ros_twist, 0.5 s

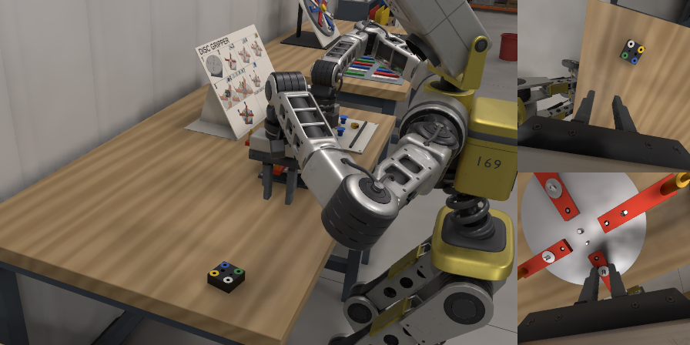R 333 -97 82, 0 0 -100, -26 -97 0, 18. L 294 312 164, 0 0 -100, 100 1 0, 33. Base. Camera 12 1158 662, 32 -83 -45, -92 -38 5

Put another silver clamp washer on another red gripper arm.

right_twist: {linear: {x: 0.000, y: 0.000, z: -0.002}, angular: {x: 0.00, y: 0.00, z: 0.00}}
right_gripper: {position: 0.029}
left_twist: {linear: {x: 0.000, y: 0.000, z: 0.000}, angular: {x: 0.00, y: 0.00, z: 0.00}}
left_gripper: {position: 0.033}
cmd_vel: {linear: {x: 0.000, y: 0.000}, angular: {z: 0.000}}
